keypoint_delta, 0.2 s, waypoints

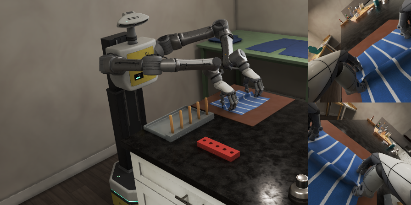R 319 856 1802, 1 100 -1, 64 -1 -77, 45, tips 13 16 134, 25 75 135, 6 79 134, -11 77 131. L 480 856 1935, 1 100 -2, -64 2 77, 41, tips 14 -20 134, 24 -75 134, 6 -80 135, -11 -78 131. Base. Camera 1791, -4 40 91, 99 11 0

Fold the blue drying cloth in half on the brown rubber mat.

R503505496514500484491499511t501514499i500499500m500498500r500497500 L503504497515501483490501513t501487498i500502500m500501500r500502500 B500500500
